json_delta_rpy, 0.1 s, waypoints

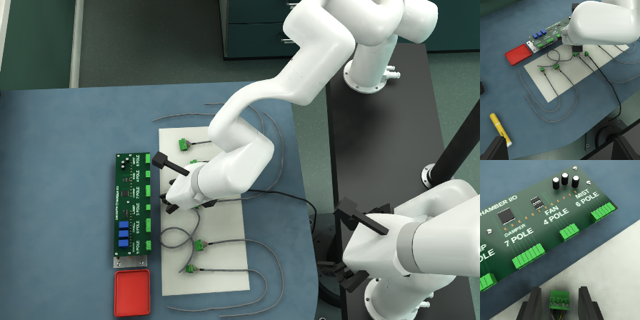R 571 123 35, 51 -26 -82, -45 -89 0, 34. L 259 358 318, 57 -31 -76, -49 -87 -2, 89. Camera 467 739 1249, -3 -50 -86, -100 -2 5

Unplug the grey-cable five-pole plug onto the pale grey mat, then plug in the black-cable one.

{"right": {"position": {"x": 0.2, "y": 0.4, "z": -0.2}, "rotation": {"roll": -0.3, "pitch": 0.2, "yaw": -0.2}, "grip": 0.40}}
